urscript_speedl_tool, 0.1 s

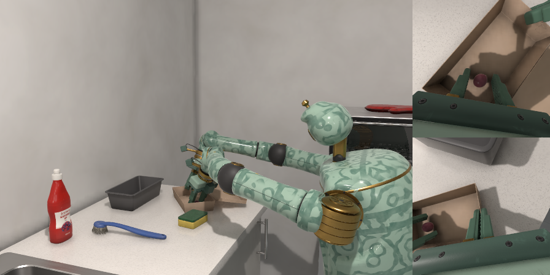R -80 514 1711, -45 85 -26, -27 15 95, 2. L -41 530 1568, -31 89 34, 73 0 68, 43. Camera 552, 0 18 98, 100 1 0

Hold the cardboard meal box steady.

speedl(in_tool([0.000, 0.000, 0.000, 0.00, 0.00, 0.00]), a=5) # right
rq_move(255) # right
speedl(in_tool([0.030, 0.010, -0.142, 0.00, 0.00, 0.00]), a=5) # left
rq_move(156) # left
